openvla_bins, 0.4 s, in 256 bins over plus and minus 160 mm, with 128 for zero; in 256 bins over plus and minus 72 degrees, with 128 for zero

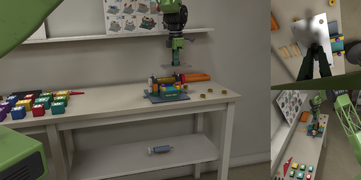R 203 -125 1067, 5 95 32, 15 31 -94, 13. Base. Camera 382, -5 -95 -32

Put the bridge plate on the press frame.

91 147 118 128 127 127 0 128 128 128
